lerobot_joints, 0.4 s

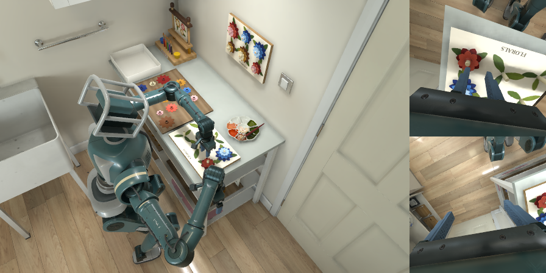R joints 113 81 -92 124 -75 105 -135, 330 -338 182, 0 1 -100, -1 100 1, 110. L joints 92 8 -88 89 92 -92 95, 424 -44 101, 0 -1 -100, -23 97 -1, 34. Torso joints 307. Base. Camera 56 -840 1335, 26 57 -78, 92 -39 2
{"right_j1.pos": 113.0, "right_j2.pos": 80.6, "right_j3.pos": -92.2, "right_j4.pos": 124.3, "right_j5.pos": -74.6, "right_j6.pos": 104.6, "right_j7.pos": -134.9, "right_grip.pos": 100, "left_j1.pos": 92.1, "left_j2.pos": 7.8, "left_j3.pos": -87.7, "left_j4.pos": 89.3, "left_j5.pos": 92.1, "left_j6.pos": -92.2, "left_j7.pos": 94.7, "left_grip.pos": 31, "t1.pos": 307.4, "forward.pos": 0.0, "left.pos": 0.0, "turn_left.pos": 0.0}

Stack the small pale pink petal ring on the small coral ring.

{"right_j1.pos": 113.1, "right_j2.pos": 80.6, "right_j3.pos": -92.1, "right_j4.pos": 124.3, "right_j5.pos": -74.6, "right_j6.pos": 104.6, "right_j7.pos": -134.9, "right_grip.pos": 100, "left_j1.pos": 91.8, "left_j2.pos": 25.5, "left_j3.pos": -87.4, "left_j4.pos": 107.6, "left_j5.pos": 92.8, "left_j6.pos": -92.3, "left_j7.pos": 93.9, "left_grip.pos": 31, "t1.pos": 307.1, "forward.pos": 0.0, "left.pos": -0.1, "turn_left.pos": 0.0}
